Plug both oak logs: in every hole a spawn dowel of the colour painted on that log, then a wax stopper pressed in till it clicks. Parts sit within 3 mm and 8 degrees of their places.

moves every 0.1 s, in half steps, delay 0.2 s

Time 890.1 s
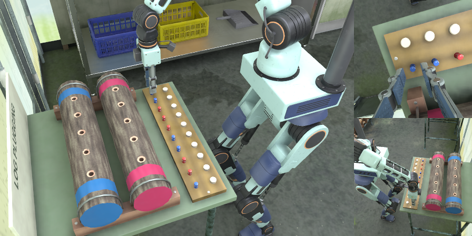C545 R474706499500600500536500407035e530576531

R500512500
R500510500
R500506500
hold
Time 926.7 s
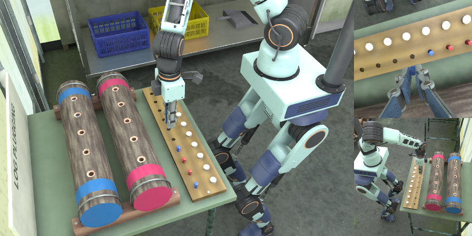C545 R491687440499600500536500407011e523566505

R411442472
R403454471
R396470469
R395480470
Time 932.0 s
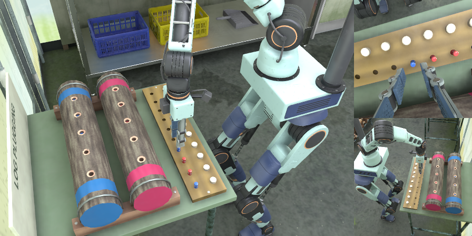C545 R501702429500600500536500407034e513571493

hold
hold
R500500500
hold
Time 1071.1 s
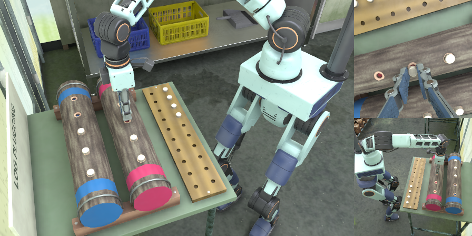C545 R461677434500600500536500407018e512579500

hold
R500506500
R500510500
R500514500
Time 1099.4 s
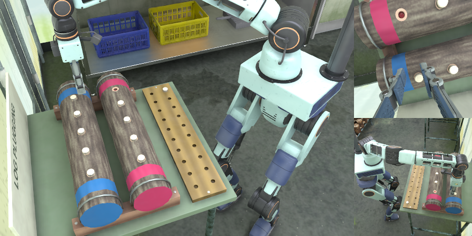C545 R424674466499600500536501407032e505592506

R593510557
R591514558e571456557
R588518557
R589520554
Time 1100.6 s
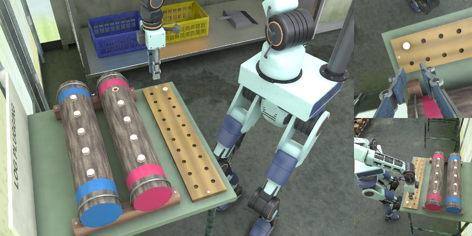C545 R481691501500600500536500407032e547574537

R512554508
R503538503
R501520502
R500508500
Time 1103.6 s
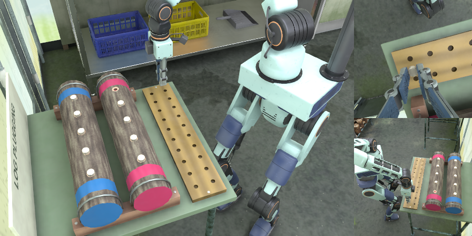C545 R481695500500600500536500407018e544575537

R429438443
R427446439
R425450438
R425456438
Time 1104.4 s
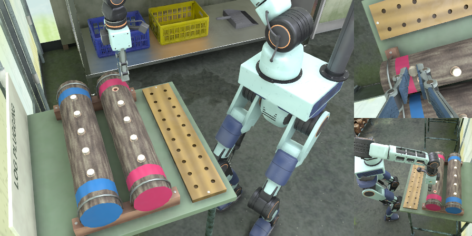C545 R450674475501600500536500407018e521579519

R487520490
R498512501
R501504502
R500500500
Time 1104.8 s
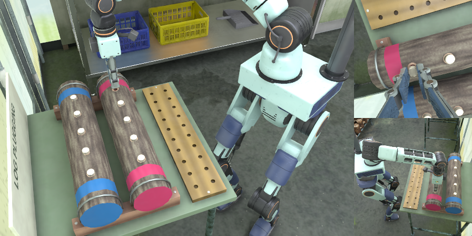C545 R446677471500600500536500407018e517582517

hold
hold
R500506500
R500510500
R500514500
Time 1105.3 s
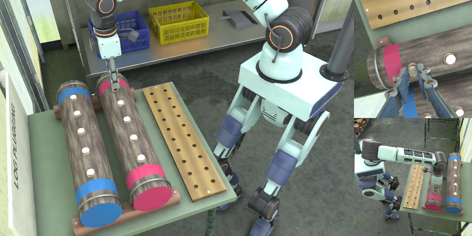C545 R446678471500600500536500407018e517582517

R500516500
R500520500
R500522500
R500528500
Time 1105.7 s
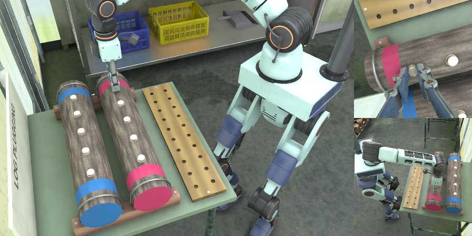C545 R446681471500600500536500407018e516584517

R500534500
R498536501
hold
R498524501
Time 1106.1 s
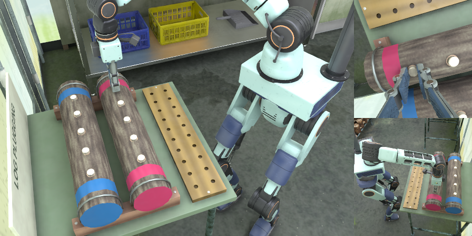C545 R446681471499600500536500407018e516584517

R500512500
R500504500
R500498500
R500496500
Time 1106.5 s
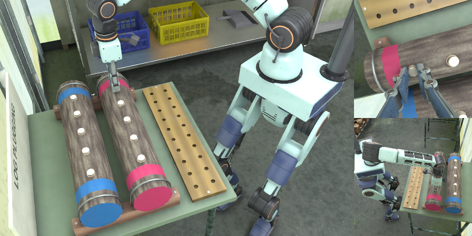C545 R446681471500600500536500407018e516584518

hold
hold
R500496500500500500511
hold
hold
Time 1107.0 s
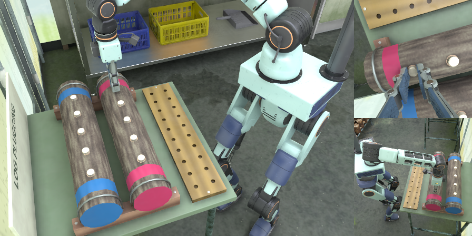C545 R446681471500600500536500407019e516584518

hold
R500494500500500500503
R500484500
R503464501
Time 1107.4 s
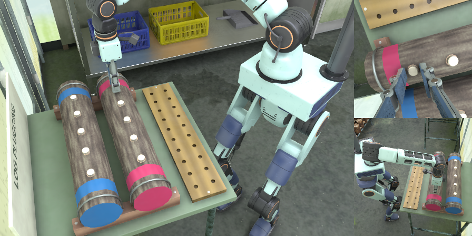C545 R446680471500600500536500407031e517583518

R504440500
R512422504
R524416510
R534424514
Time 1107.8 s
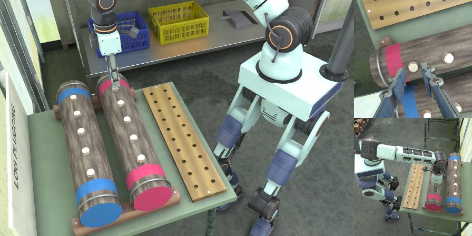C545 R447670471500600500536500407032e521578517

R538442513
R535462511
R524478510
R515490505
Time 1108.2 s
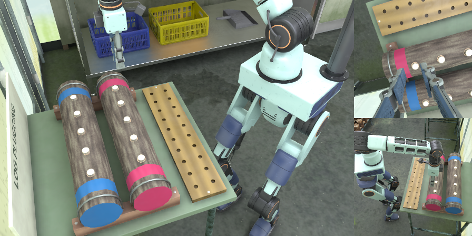C545 R454655474499600500536500407032e530570519

hold
hold
hold
hold
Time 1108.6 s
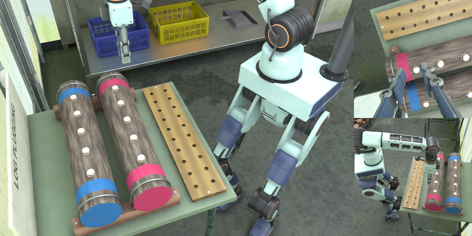C545 R457653475500600500536500407032e532569519

hold
hold
hold
hold
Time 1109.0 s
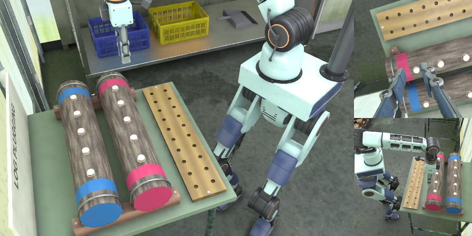C545 R457653475500600500536500407032e532569519

hold
hold
hold
hold
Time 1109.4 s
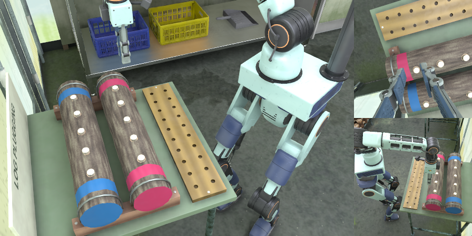C545 R457653475500600500536500407032e532569519

done
